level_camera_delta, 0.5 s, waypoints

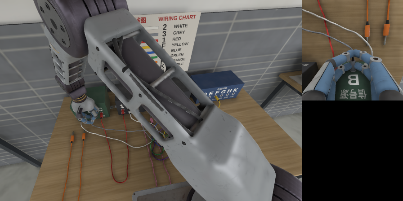R -312 584 419, 0 100 -1, -98 0 -20, 0, tips 18 -2 146, 18 7 147, -18 11 145, -18 -10 144. Base. Head -10 47. Camera 637, 0 73 68, 100 0 0

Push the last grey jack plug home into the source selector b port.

R501497498500500500518t500483500i500512500m500507502r500491502 B500500500
